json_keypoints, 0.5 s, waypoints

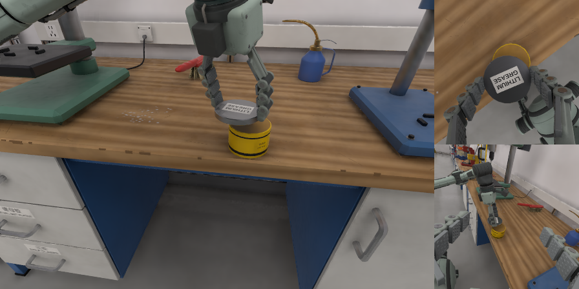R 400 -245 314, 48 85 -21, 87 -49 0, 116. L 517 28 101, 30 -15 -94, -45 -89 0, 80. Camera 155 13 265, 81 12 -57, 14 -99 0
{"right": {"points": [342.0, -347.5, 339.5, 340.5, -211.8, 314.8, 458.9, -278.7, 314.1]}, "left": {"points": [481.2, 46.2, 214.4, 494.2, -16.6, 101.4, 539.5, 72.1, 101.2]}}

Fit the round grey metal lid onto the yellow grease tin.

{"left": {"points": [496.6, 27.4, 207.1, 512.2, -30.8, 94.1, 553.0, 49.2, 94.1]}}
